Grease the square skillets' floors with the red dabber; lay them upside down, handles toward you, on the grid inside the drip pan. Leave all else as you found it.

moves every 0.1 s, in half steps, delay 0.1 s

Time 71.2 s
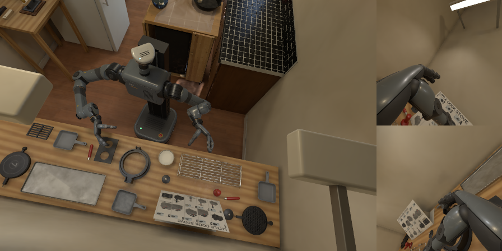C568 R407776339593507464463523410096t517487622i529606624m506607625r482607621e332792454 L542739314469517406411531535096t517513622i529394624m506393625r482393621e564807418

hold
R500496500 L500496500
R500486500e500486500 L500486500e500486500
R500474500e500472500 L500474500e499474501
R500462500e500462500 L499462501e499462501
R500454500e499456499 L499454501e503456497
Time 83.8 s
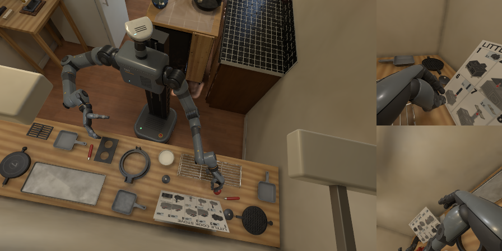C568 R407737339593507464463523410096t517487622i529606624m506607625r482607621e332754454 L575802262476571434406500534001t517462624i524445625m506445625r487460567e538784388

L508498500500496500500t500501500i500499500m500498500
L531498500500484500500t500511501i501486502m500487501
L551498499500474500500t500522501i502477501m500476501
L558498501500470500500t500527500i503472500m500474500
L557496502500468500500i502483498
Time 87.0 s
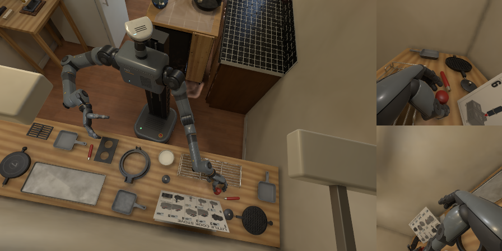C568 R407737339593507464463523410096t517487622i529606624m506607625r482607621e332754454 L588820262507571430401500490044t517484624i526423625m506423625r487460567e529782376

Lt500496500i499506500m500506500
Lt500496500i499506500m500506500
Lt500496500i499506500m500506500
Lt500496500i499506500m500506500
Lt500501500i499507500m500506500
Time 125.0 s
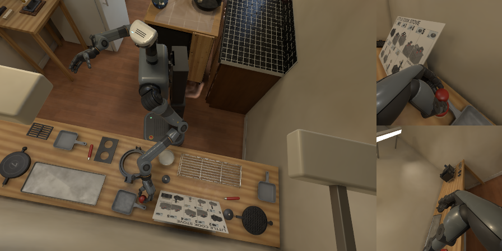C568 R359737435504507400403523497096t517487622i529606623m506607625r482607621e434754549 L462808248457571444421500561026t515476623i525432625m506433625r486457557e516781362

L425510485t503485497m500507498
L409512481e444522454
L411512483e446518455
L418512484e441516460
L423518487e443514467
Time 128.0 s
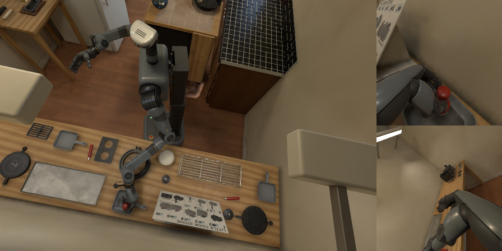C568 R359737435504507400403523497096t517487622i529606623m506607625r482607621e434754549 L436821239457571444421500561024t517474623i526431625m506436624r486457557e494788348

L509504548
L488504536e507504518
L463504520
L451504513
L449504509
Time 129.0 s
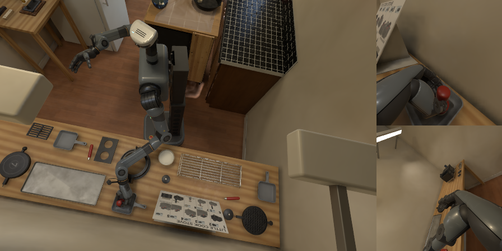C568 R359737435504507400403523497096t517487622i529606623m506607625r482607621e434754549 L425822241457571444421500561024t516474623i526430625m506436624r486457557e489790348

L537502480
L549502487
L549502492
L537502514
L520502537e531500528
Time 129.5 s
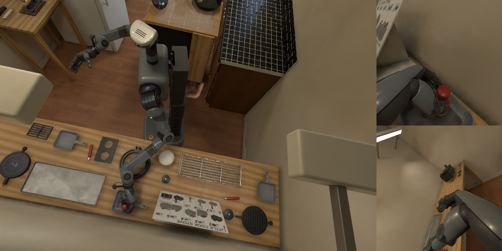C568 R359737435504507400403523497096t517487622i529606623m506607625r482607621e434754549 L435822237457571444421500561024t517474623i526430625m506436624r486457557e492788347

L513502549e532500534
L508502549
L486502534
L462504519
L449504515
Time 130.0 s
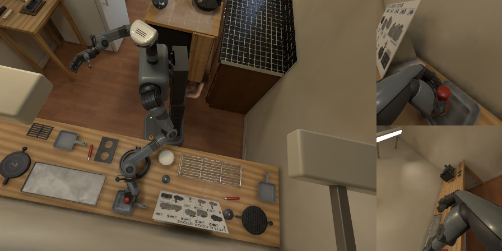C568 R359737435504507400403523497096t517487622i529606623m506607625r482607621e434754549 L436821247457571444421500561024t516474623i526430625m506436624r486457557e498789354

L449502509
L463502486e474502478
L477502464
L485502452
L491502452
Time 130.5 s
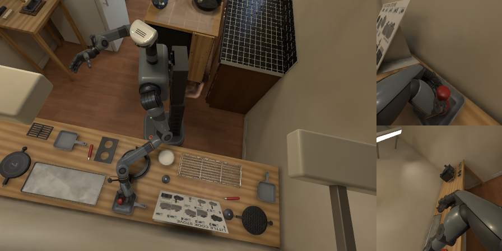C568 R359737435504507400403523497096t517487622i529606623m506607625r482607621e434754549 L426822244457571444421500561024t516474623i526430625m506436624r486457557e490791350

L514502466
L537502480
L549502487
L549502492e535490507
L536502512
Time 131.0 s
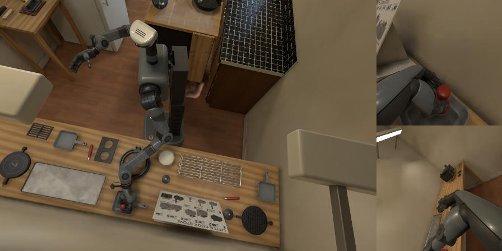C568 R359737435504507400403523497096t517487622i529606623m506607625r482607621e434754549 L433822237457571444421500561024t517474623i526430625m506436624r486457557e490789347

L520502537
L513502549
L512502548
L509502531
hold
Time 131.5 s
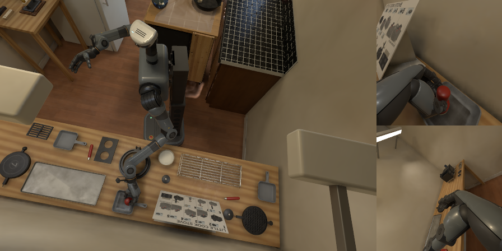C568 R359737435504507400403523497096t517487622i529606623m506607625r482607621e434754549 L438822246457571444421500561024t516474623i526430625m506436624r486457557e498789354

hold
hold
L499464501e510494493
L496426504500502500500e515490487
L483414517500506500500t503488498e513492490
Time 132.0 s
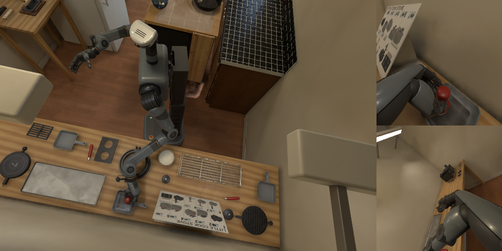C568 R359737435504507400403523497096t517487622i529606623m506607625r482607621e434754549 L438816247457571444421500561024t515474623i526431625m506436624r486457557e499789354

L469426534500510500500e508496497
L451444553500516500500e506500506
L436464566499520499500e502502510
L427476572500522500500e499504510
L425482572500524500500e496504507
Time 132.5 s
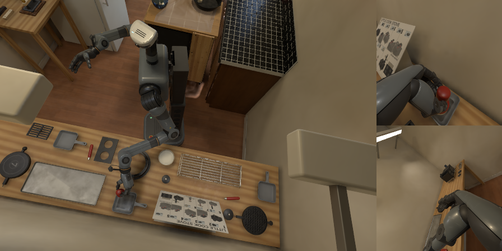C568 R359737435504507400403523497096t517487622i529606623m506607625r482607621e434754549 L426801260450571450430500571024t516475623i526431625m506436624r486457557e501788354

L425484569500526500500e493504504
L423486568499526501500e489504500
L420488568499528501500e486506495
L419490566500528500500e480506492
L417490562501528501500e473506488
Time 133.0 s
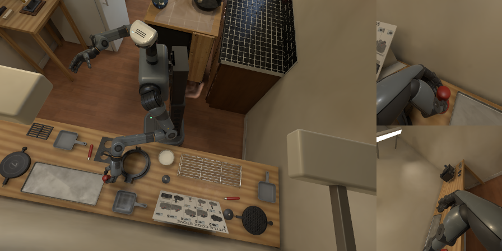C568 R359737435504507400403523497096t517487622i529606623m506607625r482607621e434754549 L404797279439571464449501586024t516475623i526431625m506436624r486457557e499789355

L416492561501526501500e469506486
L416496561500526500500e464506485
L415498559500526500500e460506484
L413500558500526500500e456508485
L413502558500526500500e452506487
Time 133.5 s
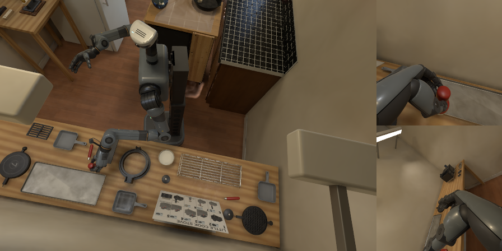C568 R359737435504507400403523497096t517487622i529606623m506607625r482607621e434754549 L380796297432571480472500596024t516475623i526431625m506436624r486457557e489791351

L413504558500524500500e448506488
L413506558500524500500e445504491
L413506558501522501500e443504492
L413506558501522501500e441502495
L412508559500522500500e438500498
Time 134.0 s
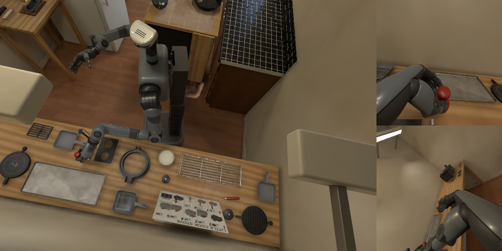C568 R359737435504507400403523497096t517487622i529606623m506607625r482607621e434754549 L356798313429571495494500600024t516475623i526431625m506436624r486457557e474793348

L413510561500520500500e438498501
L415512562500518500500e436498505
L416512561501518501500e436496508
L416510561501518501500t503487497i499512497m500501500e436492511
L422510558500516500500e439490511
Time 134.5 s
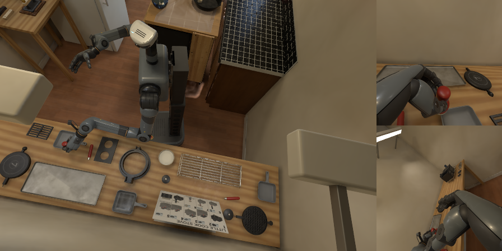C568 R359737435504507400403523497096t517487622i529606623m506607625r482607621e434754549 L332801330430571508512500599024t516475623i526431625m506436624r486457557e456792349

L452506535500510500500e462494508
L486502512
hold
hold
hold
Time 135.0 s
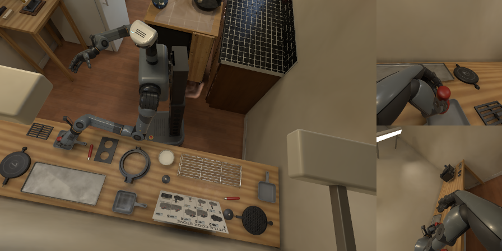C568 R359737435504507400403523497096t517487622i529606623m506607625r482607621e434754549 L323802337431571513518500598025t517475623i526431625m506436625r486457557e448791351

hold
L478528520
L460556539
L464568537
L478564523
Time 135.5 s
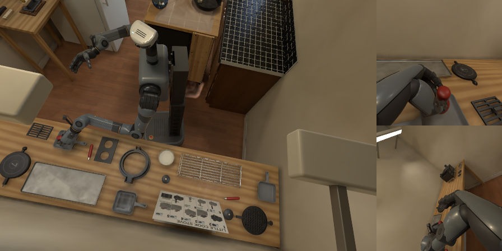C568 R359737435504507400403523497096t517487622i529606623m506607625r482607621e434754549 L318810342431571513518500598024t517475623i526431625m506436625r486457557e445791354

L492554509
L499540501e501498499
L503522500
L501506499
hold
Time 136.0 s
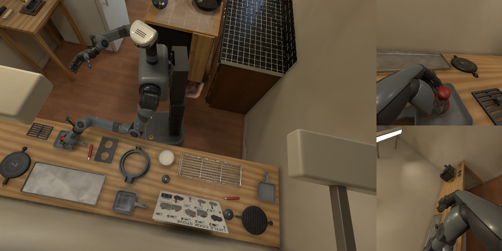C568 R359737435504507400403523497096t517487622i529606623m506607625r482607621e434754549 L316821344430571513518500598024t517475623i526431625m506436625r486457557e443791356

hold
hold
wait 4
L501502499
L501504499
hold
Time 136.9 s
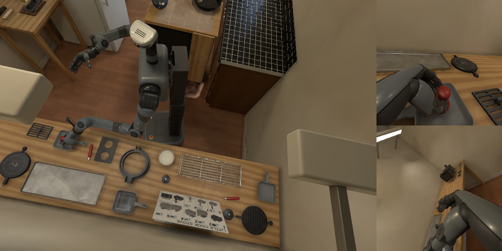C568 R359737435504507400403523497096t517487622i529606623m506607625r482607621e434754549 L316821344431571513518500598024t517475623i526431625m506436625r486457557e443791356

hold
hold
hold
L501502501
L500506500
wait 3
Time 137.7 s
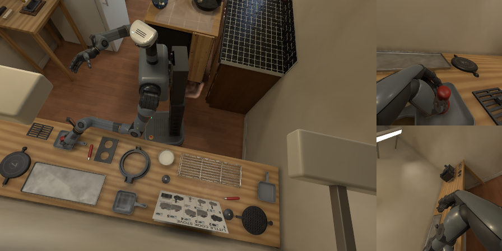C568 R359737435504507400403523497096t517487622i529606623m506607625r482607621e434754549 L316822344430571513518500598024t517475623i526431625m506437624r486457557e443791356

L509502508
L516502515
L523502519
L523502519
L497502517
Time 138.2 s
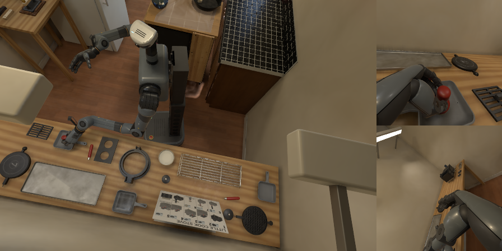C568 R359737435504507400403523497096t517487622i529606623m506607625r482607621e434754549 L319822346430571513518500598024t517475623i526431625m506437624r486457557e446792357

L468502513
L451502511
L451502505
L467502485
L484502462
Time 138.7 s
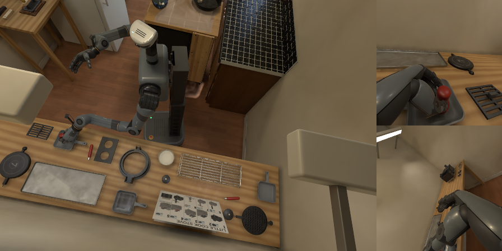C568 R359737435504507400403523497096t517487622i529606623m506607625r482607621e434754549 L312822350431571513518500598024t517475623i526431625m506437624r486457557e438790360

L491500449
L496500449t500487497
L517500466e518502476
L538500484
L551502491
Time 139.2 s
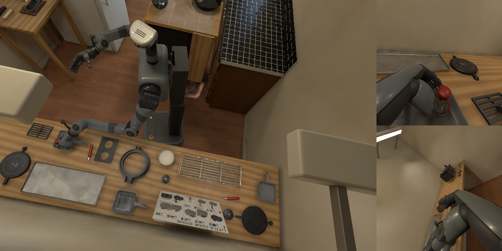C568 R358737435504507400403523497096t517487622i529606623m506607625r482607621e434754549 L310822339431571513518500598024t517475623i526431625m506437624r486457557e438789356

L549502495
L533502515
L516504538
L509504551
L505502549
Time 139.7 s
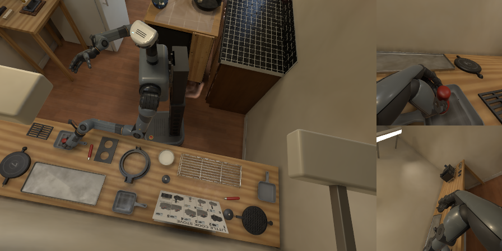C568 R359737435504507400403523497096t517487622i529606623m506607625r482607621e434754549 L320822341430571513518500598024t517475623i526431625m506436625r486457557e447792355

L485502536
L461502520e460488506
L449504512
L452502503
L467502485
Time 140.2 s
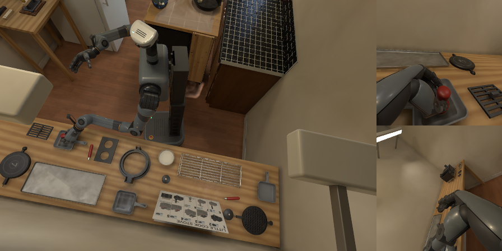C568 R359737435504507400403523497096t517487622i529606623m506607625r482607621e434754549 L314822349430571513518500598024t516475623i526431625m506436625r486457557e441791359

L481502462
L491502449
L498502451
L517500466
L537500483
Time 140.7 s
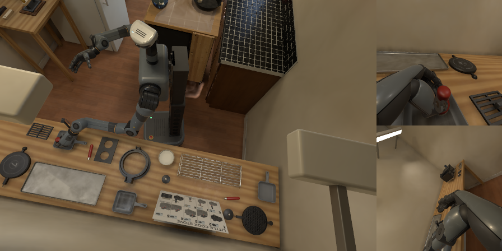C568 R359737435504507400403523497096t517487622i529606623m506607625r482607621e434754549 L309822340431571513518500598024t517475623i526431625m506437625r486457557e436788357

L549502492
L549502495e549512487
L534502517
L517502539
L509504551
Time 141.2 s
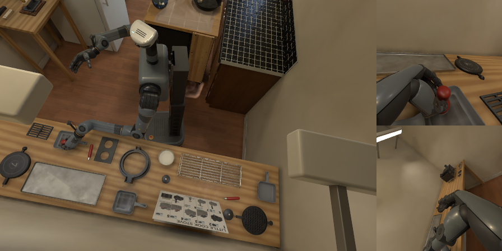C568 R359737435504507400403523497096t517487622i529606623m506607625r482607621e434754549 L320822339430571513518500598024t517475623i526431625m506436625r486457557e447791354

L504502551
L484502537
L461502520
L449502512
L451502505
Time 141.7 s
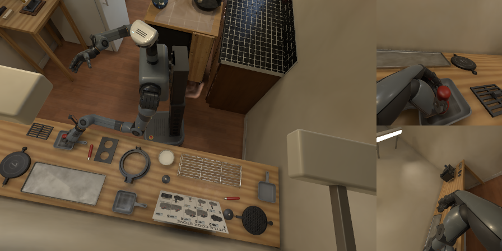C568 R359737435504507400403523497096t517487622i529606623m506607625r482607621e434754549 L317822349430571513518500598024t516475623i526431625m506436625r486457557e444792359

L467502485e469486492
L484502462
L491502449
L495502451
L517500466
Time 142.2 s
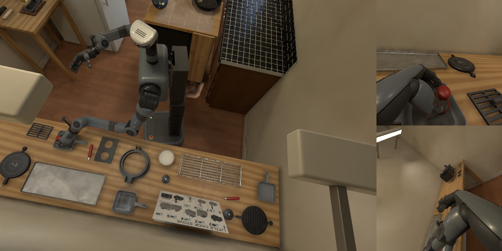C568 R359737435504507400403523497096t517487622i529606623m506607625r482607621e434754549 L309822343431571513518500598024t517475623i526431625m506437625r486457557e436789357

L538500484
L549502492
L549502492
L531502494
hold
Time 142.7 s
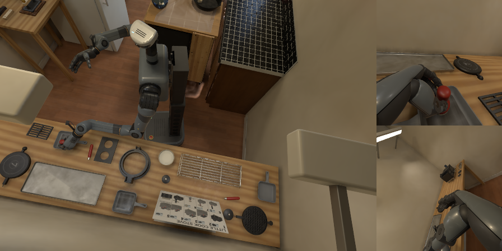C568 R359737435504507400403523497096t517487622i529606623m506607625r482607621e434754549 L318822338430571513518500598024t517475623i526431625m506436625r486457557e445791354

hold
Lt500487497
L501496501
L501468501e500496489
L503436500e498494484
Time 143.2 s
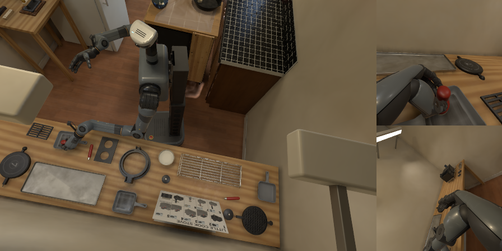C568 R359737435504507400403523497096t517487622i529606623m506607625r482607621e434754549 L320822337431571513518500598024t516475623i526431625m506436625r486457557e447792354

L507418501e501494487
L520420505500502500500e508498489
L541428509500504500500
L561440512500504500500
L575450515500506500500t504487497
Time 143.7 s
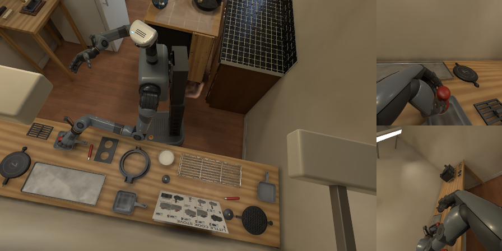C568 R358737435504507400403523497096t517487622i529606623m506607625r482607621e434754549 L324803338431571514519500598024t515474623i526431625m506436625r486457557e449791351

L584458517500506500500e569508489
L587460520499506501500e572504489
L585460521500506500500e571502493
L585462521500506500500e569500498
L581464520500506500500e565498499
